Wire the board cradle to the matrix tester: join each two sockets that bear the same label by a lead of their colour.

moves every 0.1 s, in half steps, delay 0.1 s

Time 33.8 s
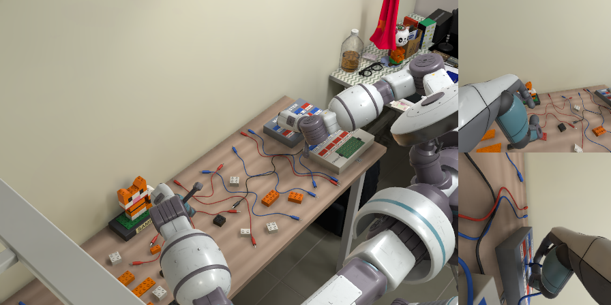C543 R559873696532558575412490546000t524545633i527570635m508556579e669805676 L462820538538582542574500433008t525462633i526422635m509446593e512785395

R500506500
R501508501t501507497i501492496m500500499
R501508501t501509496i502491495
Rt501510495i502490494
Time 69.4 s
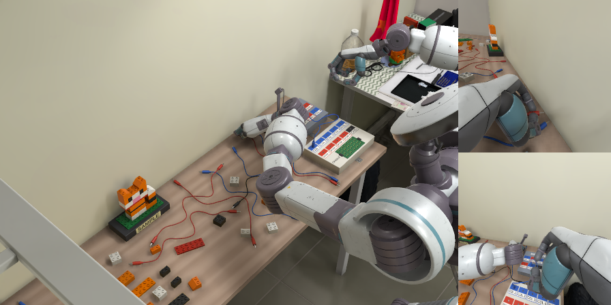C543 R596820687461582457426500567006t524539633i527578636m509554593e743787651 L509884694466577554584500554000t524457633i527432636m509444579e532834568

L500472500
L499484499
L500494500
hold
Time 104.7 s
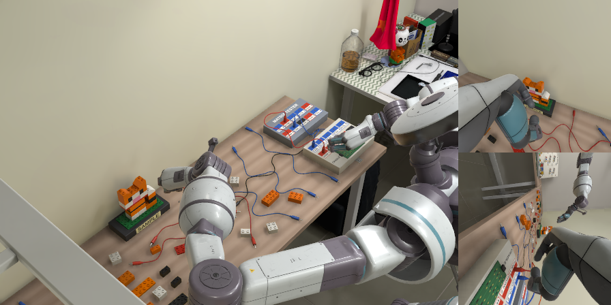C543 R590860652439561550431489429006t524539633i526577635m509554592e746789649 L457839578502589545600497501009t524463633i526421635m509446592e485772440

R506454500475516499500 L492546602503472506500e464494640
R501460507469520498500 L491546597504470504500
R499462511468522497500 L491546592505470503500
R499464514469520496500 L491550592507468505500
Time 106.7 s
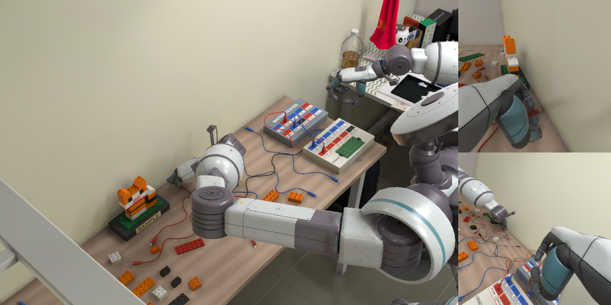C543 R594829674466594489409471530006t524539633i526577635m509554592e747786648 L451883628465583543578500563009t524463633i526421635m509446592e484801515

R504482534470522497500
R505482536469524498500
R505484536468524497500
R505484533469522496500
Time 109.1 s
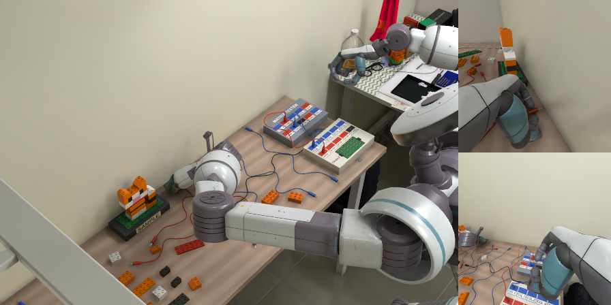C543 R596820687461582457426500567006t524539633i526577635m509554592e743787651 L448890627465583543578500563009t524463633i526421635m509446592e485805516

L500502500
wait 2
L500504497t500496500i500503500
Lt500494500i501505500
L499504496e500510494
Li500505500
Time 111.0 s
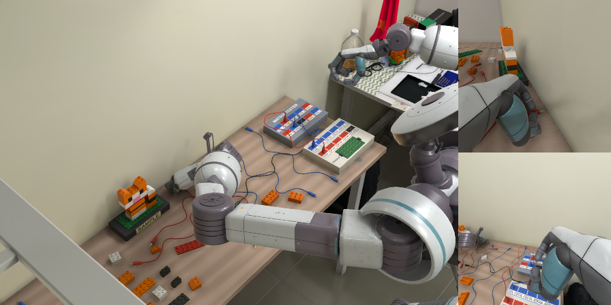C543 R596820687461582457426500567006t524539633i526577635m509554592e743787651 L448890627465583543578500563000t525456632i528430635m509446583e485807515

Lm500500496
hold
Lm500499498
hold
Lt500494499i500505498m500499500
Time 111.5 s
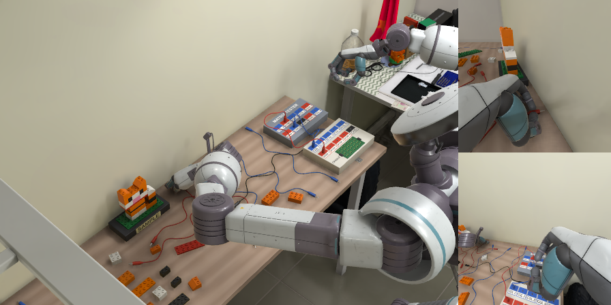C543 R596820687461582457426500567006t524539633i526577635m509554592e743787651 L448890627465583543578500563000t525456632i528430635m509445578e485807515

L500498500t500492498i500507497
L500494500t500492497i501508496
L499486499t501493497i502508496
L500478500t501496499i501505498
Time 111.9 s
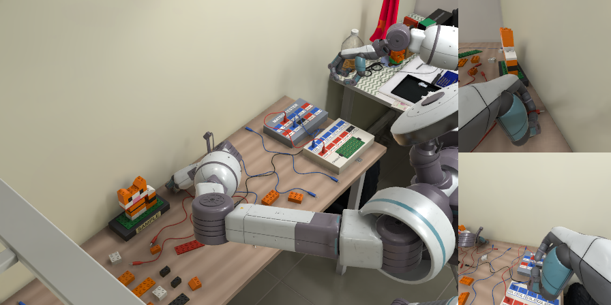C543 R596820687461582457426500567006t524539633i526577635m509554592e743787651 L448889627465583543578500563000t524455633i527430635m509444579e485806514

L500470500t501497499i501504498
L500466500
L499468501
L501474501e497484500
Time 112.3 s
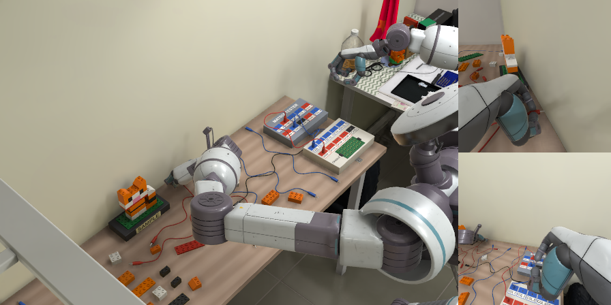C543 R596820687461582457426500567006t524539633i526577635m509554592e743787651 L448882627465583543578500563000t525455633i528430636m509444579e484804513

L500486500e497486500
hold
hold
hold
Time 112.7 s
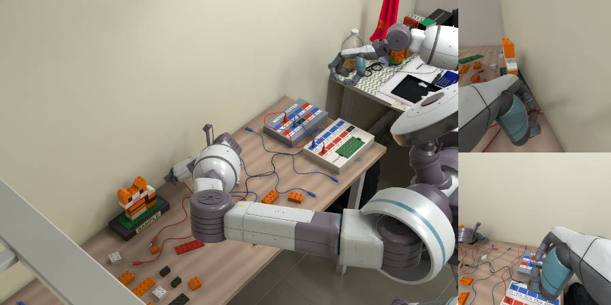C543 R596820687461582457426500567006t524539633i526577635m509554592e743787651 L448880627465583543578500563000t525455633i528430636m509444579e484802513

L507490496500502500500
L518480490499506501500
L531462478497512503500
L544448468496516504500e485462457
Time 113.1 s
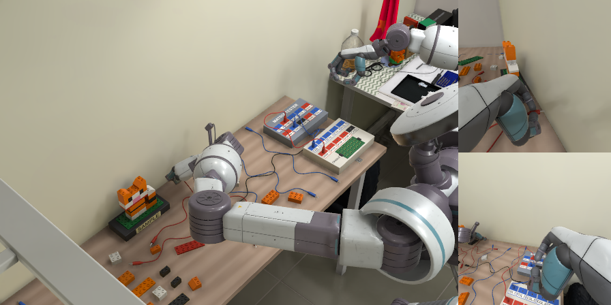C543 R596821687461582457426500567006t524539633i526577635m509554592e743787651 L451876624466583544580502560000t525455633i528430636m509444579e482799509

L554432462493520504500e484450447
L560426459491524505500t502495498i501505498e486448445
L562422458491524505500t502494497i501506497e489448446
L563422459491524505500t502493497i501507497e492448446
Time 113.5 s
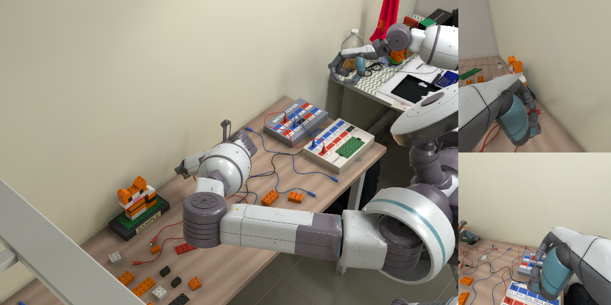C543 R596820687461582457426500567006t524539633i526577635m509554592e743787651 L463861616469584545588508546000t525455633i528430636m509444579e479789498

L560418462491524505500i501508496e494448449
L559418461491526505500t502491496e497448449
L559418461491526505500i501508495e499452448
L557412462491524508500i501509495e500450449
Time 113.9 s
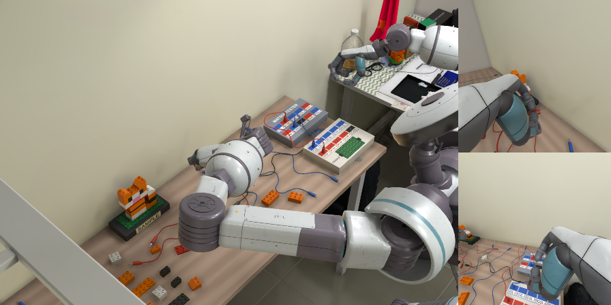C543 R596820687461582457426500567006t524539633i526577635m509554592e743787651 L476844608473585545595514529000t525455633i528430636m509444579e478778487

L557414465491524508500e504448456
R500500500e501498499 L557414465491524508500e505446455
L556410466491524508500e508446455
L554412465488524508500e508448452
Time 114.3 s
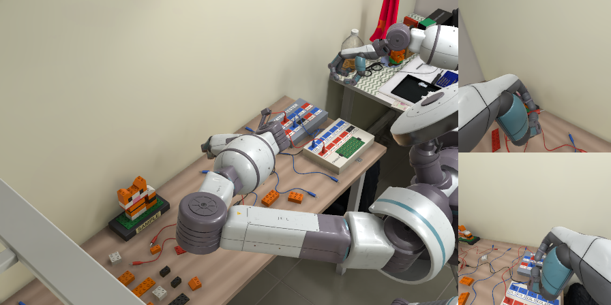C543 R596820687461582457426500567006t524539633i526577635m509554592e743787651 L488826600476586544597522511000t525455633i527431636m509444579e480768477

L550408466490524509500e512446454
L549412464490524509500e514452453
L544412466490524509500e515456451
L542414465490522509500e515458451
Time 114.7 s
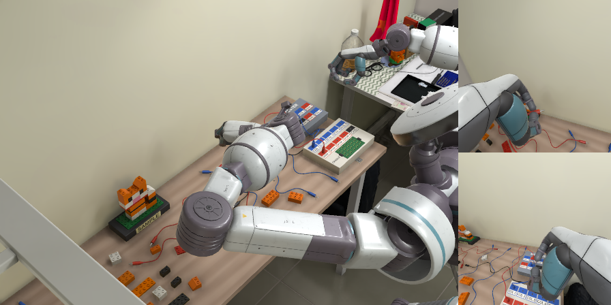C543 R596820687461582457426500567006t524539633i526577635m509554592e743787651 L498807593477588542595529493000t525455633i527431636m509444579e482757468

L538412461491522511500e518462446
L536408457491522511500t502492496i502508496e519464434
L532410452491524511500t502491496e525468429
L531408451491524511500i502509495e519488432
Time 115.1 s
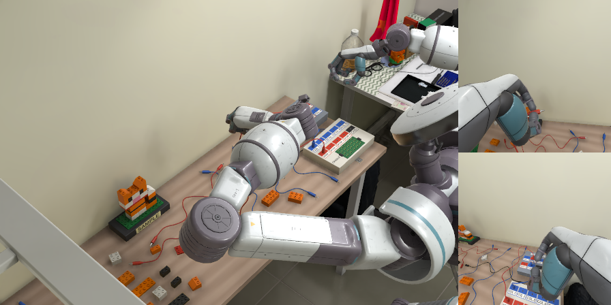C543 R596820687461582457426500567006t524539633i526577635m509554592e743787651 L506788584476588540590536475000t525455633i528431636m509444579e487750455

L527408452489522512500e513502440
L522408456491522514500i501508496e511510452
L517410474491522514500i501509495e506506468
L514416498491522514500
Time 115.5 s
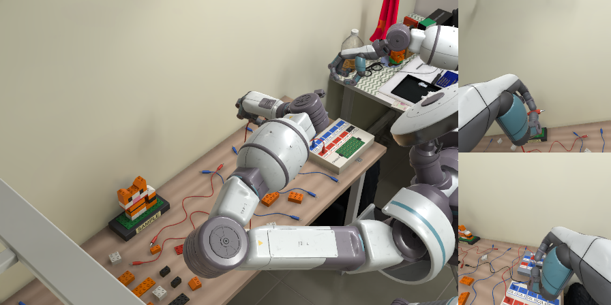C543 R596820687461582457426500567006t524539633i526577635m509554592e743787651 L511768575473588538581542459000t525455633i528430636m509444579e489750445

L511426533491522514500
L508438563491524514500e490488560
L504452588491524514500
L500466602492522515500
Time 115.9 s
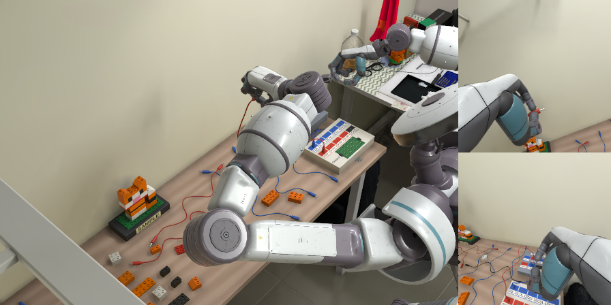C543 R596820687461582458426500567006t524539633i526577635m509554592e743787651 L513755586471589536568546443000t526455633i527431636m509444579e488747455

L497476607493522517500
L494486607493522517500
L489494607495522515500e499488574
L486502607495520515500
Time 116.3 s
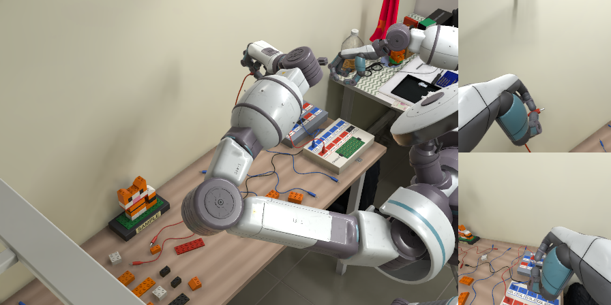C543 R596820687462582458426500567006t524539633i526577635m509554592e743787651 L511751609467587535552548430000t526455633i527431636m509444579e487743473

L483508607496520517500
L487518608495522518500
L494526607495522518500e502508577
L506530605495520518500e505504574
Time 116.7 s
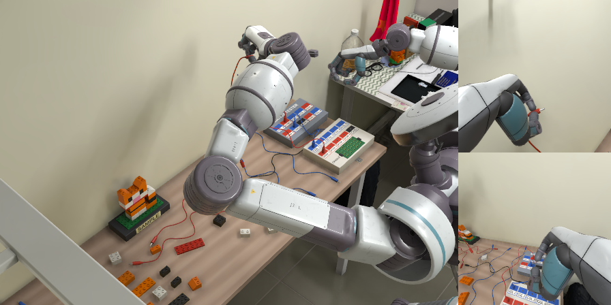C543 R596820687462582458426500567006t524539633i526577635m509554592e743787651 L509754631461585536535550421000t526455633i527431636m509444579e487744489

L522538599495520518500e509506578
L535546593495520518500e509512576
L544552584496520517500e510512571
L551558578496520517500e512514570
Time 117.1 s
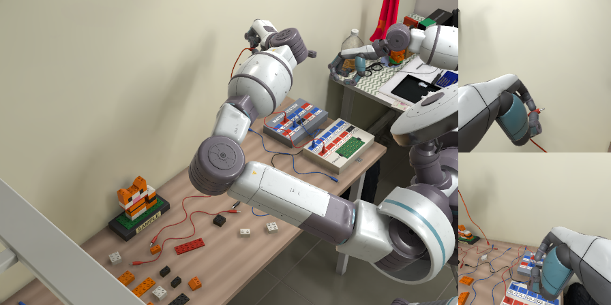C543 R596821687462582457426500567006t524539633i526577635m509554592e743787651 L515762651456581538517549414000t526455633i527431636m509444579e489745505

L556566571496520517500e513516569
L554572567495520518500
L556572562498518518500
L555574558498518518500e516528566
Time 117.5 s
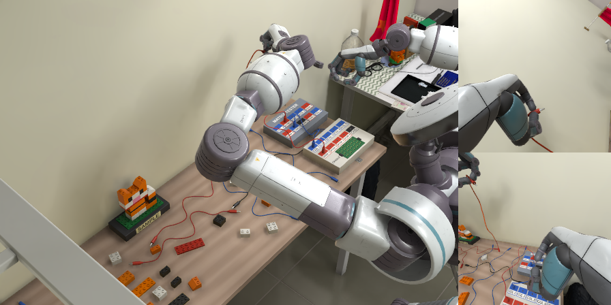C543 R596820687462582458426500567006t524539633i526577635m509554592e743787651 L526776665451577541498547412000t526455633i527431636m509444579e492749520

L557578554496518517500t501492496i501507496e517526560
L557580548495518518500t501493497i501507497e517528558
L560584540495518518500t501494497i501506497e517530555
L560584534496518517500t501495498i501505498m500500499e516534550
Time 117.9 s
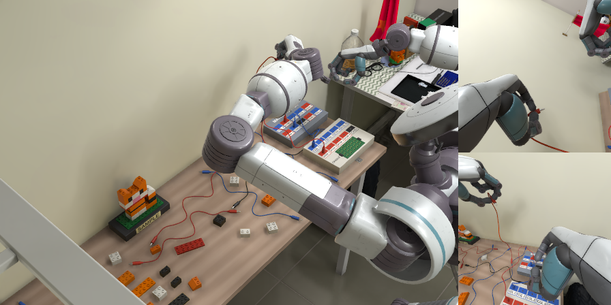C543 R596820687462582458426500567006t524539633i526577635m509554592e743787651 L538793676447572545481542411000t526455633i527431636m509444579e496754533

L564584526496518517500t501496498i501504498e519534551
L565584522496516517500e520532549
L567578515498516518500e521532548
L567576509496516517500m500500501e520532544
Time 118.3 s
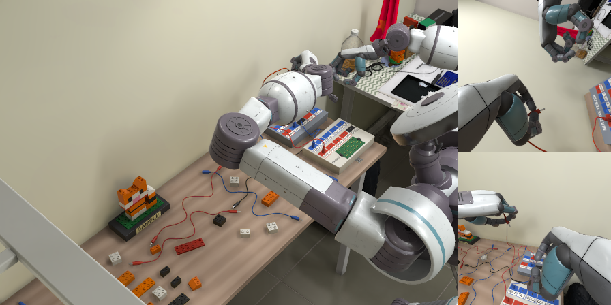C543 R596820687462582457426500567006t524539633i526577635m509554592e743787651 L552810681444566550465536413000t526455633i527431636m509444578e500761543

L571576504496516517500e523528544
L574580498496516517500e526526547
L577578496496516520500
L577578493495514518500
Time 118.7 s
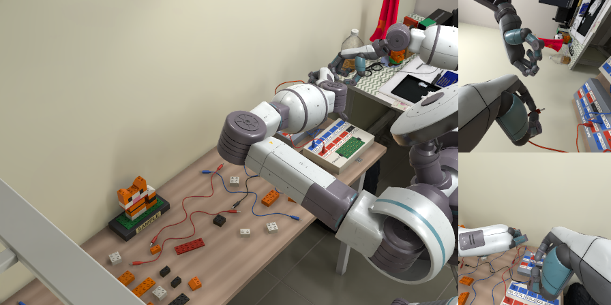C543 R596821687462582457426500567006t524539633i526577635m509554592e743787651 L567826681441560555451528417000t526455633i527431636m509444579e506767553

L579576489495514518500e536532549
L579578486495514518500e537530547
L577578482496514520500e540528547
L575576481498512518500
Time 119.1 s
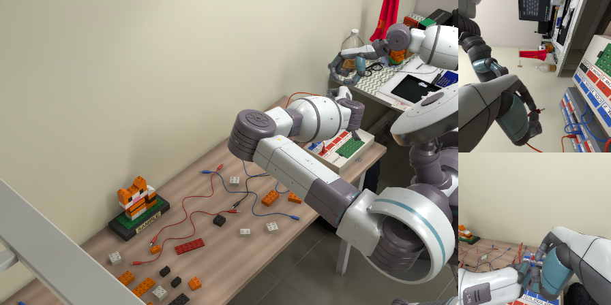C543 R596820687461582458426500567006t524539633i526577635m509554592e743787651 L583842678439553559440518422000t526455633i527431636m509444579e514774563

L566576481496512517500e528576534
L558574483495510512500e512620516
L537574488497506508500t500495498e503640500
L522572491500504506500e503616495
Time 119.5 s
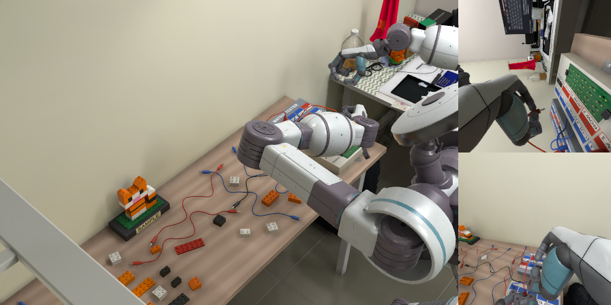C543 R596821687461582457426500567006t524539633i526577635m509554592e743787651 L596858675438549562433510426000t526455633i527431636m509444579e517795567

L509560498t500496498e503594489
L504550499e499578484
L500538500e502558487
L499524499
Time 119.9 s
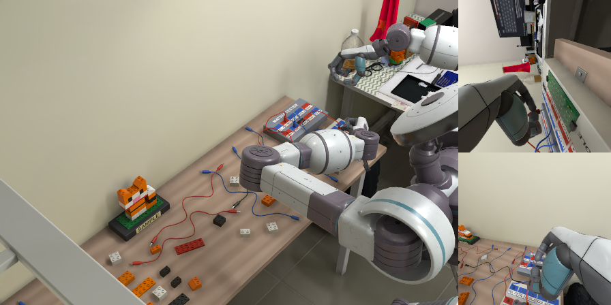C543 R596820687461582457426500567006t524539633i526577635m509554592e743787651 L597869675438548562433509427000t526455633i527431636m509444579e518812565

L499512499
hold
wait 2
L499500501
L499502501
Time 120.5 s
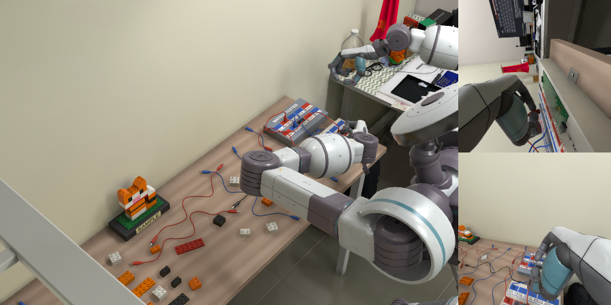C543 R596820687461582457426500567006t524539633i526577635m509554592e743787651 L597870674438548563433509427000t526455633i527431636m509444579e518813564

hold
hold
hold
L497500500500500503500
L493502498503500506500
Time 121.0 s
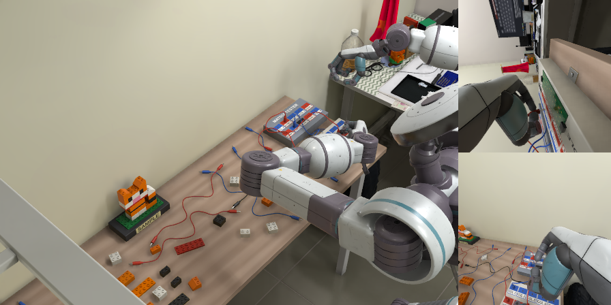C543 R596820687461582457426500567006t524539633i526577635m509554592e743787651 L597871675438548563433509427000t526455633i527431636m509444579e518813564

L493504498
L495510497501500504500
L497510500
L500510500
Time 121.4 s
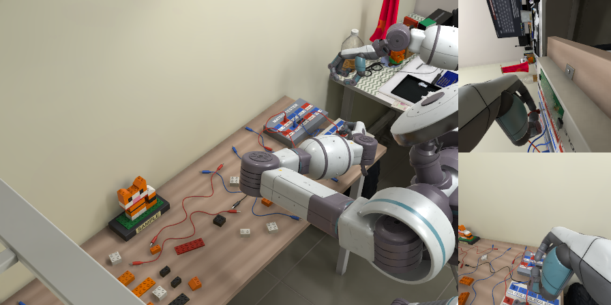C543 R596820687461582457426500567006t524539633i526577635m509554592e743787651 L595872674437545563432507427000t526455633i527431636m509444579e518814564

L500508500
L500508500
hold
hold
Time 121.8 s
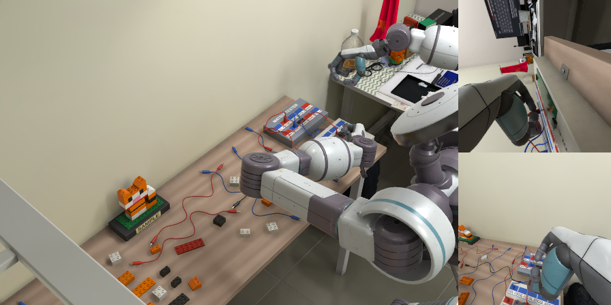C543 R596820687461582457426500567006t524539633i526577635m509554592e743787651 L595873674437545563432507427000t525455633i527431636m509444579e518815564

Lt501495498i501505497
Lt501494498i501506497
L500502500t501493497i501507496
hold
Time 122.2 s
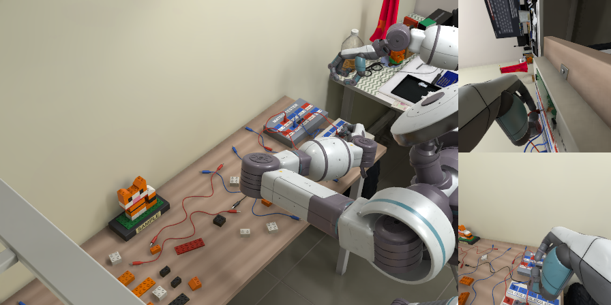C543 R596820687461582457426500567006t524539633i526577635m509554592e743787651 L595873674437545563432507427000t525455633i527431636m509444579e518815564

L501502499
L504502499
L506502497
L506502497
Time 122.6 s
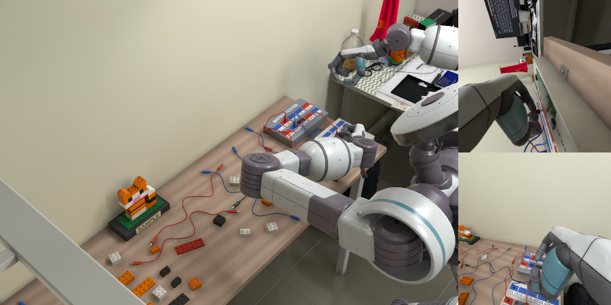C543 R596820687461582457426500567006t524539633i526577635m509554592e743787651 L596873674437545563432507427000t525455633i527431636m509444579e518816564

Lt502494497i501506497
hold
hold
hold
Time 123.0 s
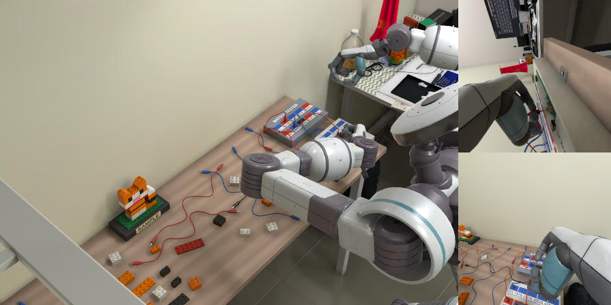C543 R596820687461582457426500567006t524539633i526577635m509554592e743787651 L596873674437545563432507427000t526456633i527431636m509444579e518816564

L501500499
hold
Lt501495498i501505498
Lt500497498i501503498
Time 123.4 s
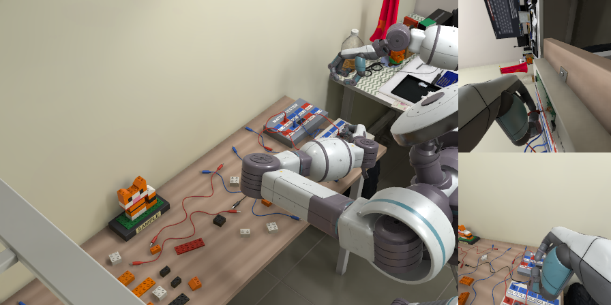C543 R596820687461582457426500567006t524539633i526577635m509554592e743787651 L596873674437545563432507427000t526456633i527431636m509444579e518816564

Lt500495498i501504498m500500502
Lt500493497i501507496m500500501
L500502500
L500504500m500500499
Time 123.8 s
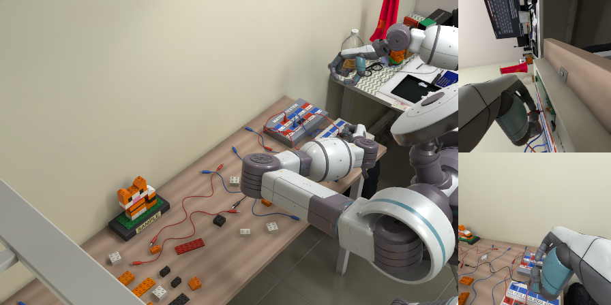C543 R596820687461582457426500567006t524539633i526577635m509554592e743787651 L596873674437545563432507427000t525456633i527431636m509444580e518816564

L501506499
L501508499t502491496i502508496
L500508500t502490495i502510495
L500506500t502488494i502511493
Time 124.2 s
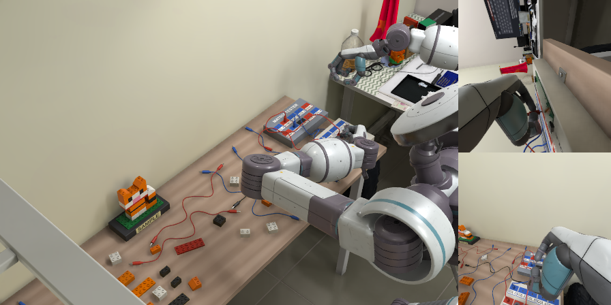C543 R596820687461582457426500567006t524539633i526577635m509554592e743787651 L597874673437545563432507427000t525455633i527430636m509444579e519817564

Lt502487493i502513492
Lt503485493i503514492m500500499
Lt503485492i503515491
hold
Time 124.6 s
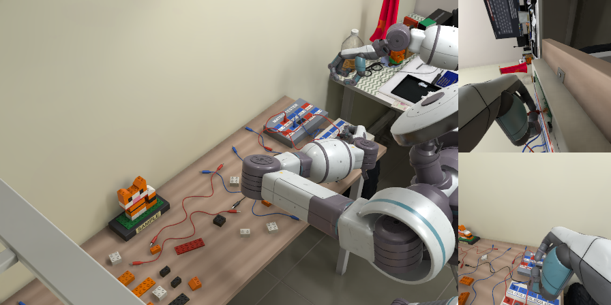C543 R596820687461582457426500567006t524539633i526577635m509554592e743787651 L597875673437545563432507427000t525455633i528430636m509444579e519817564

Li501516490
hold
hold
hold
